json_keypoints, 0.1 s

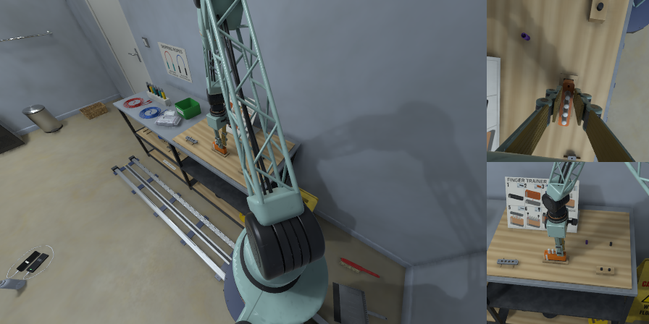R 637 -418 110, 0 0 -100, 1 100 0, 28. Base. Camera 27 148 860, 40 -52 -75, -80 -60 0
{"arm": {"points": [636.7, -417.8, 229.8, 636.6, -441.5, 109.7, 636.9, -393.9, 109.8]}, "base": [0.0, 0.0, 0.000]}

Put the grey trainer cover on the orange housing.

{"arm": {"points": [636.6, -417.7, 236.7, 636.6, -441.5, 116.8, 636.9, -393.9, 116.7]}, "base": [0.1, 0.0, 0.000]}
